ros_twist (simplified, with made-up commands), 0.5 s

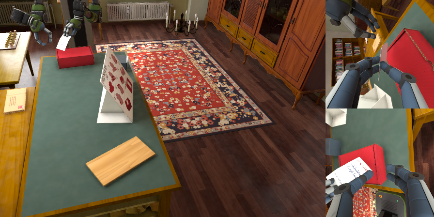R 682 -205 160, 33 40 -86, 6 -91 -40, 28, tips 0 -23 145, 12 22 147, -12 22 147. L 645 -72 186, 66 -60 -45, -31 33 -89, 0, tips 0 7 144, 12 -6 146, -12 -5 146. Base. Camera 2513 91 942, -75 24 -61, 26 96 6

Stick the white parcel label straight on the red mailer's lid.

right_twist: {linear: {x: 0.056, y: 0.062, z: -0.013}, angular: {x: 0.00, y: 0.01, z: 0.05}}
right_gripper: {position: 0.029}
right_thumb: {thumb_x: 0.000, thumb_y: 0.000, thumb_z: 0.000}
right_index: {index_x: 0.000, index_y: 0.000, index_z: 0.000}
right_middle: {middle_x: 0.000, middle_y: 0.000, middle_z: 0.000}
left_twist: {linear: {x: 0.007, y: 0.011, z: -0.010}, angular: {x: -0.01, y: -0.12, z: 0.69}}
left_gripper: {position: 0.000}
left_thumb: {thumb_x: 0.000, thumb_y: 0.000, thumb_z: 0.000}
left_index: {index_x: 0.000, index_y: 0.000, index_z: 0.000}
left_middle: {middle_x: 0.000, middle_y: 0.000, middle_z: 0.000}
cmd_vel: {linear: {x: 0.000, y: 0.000}, angular: {z: 0.000}}
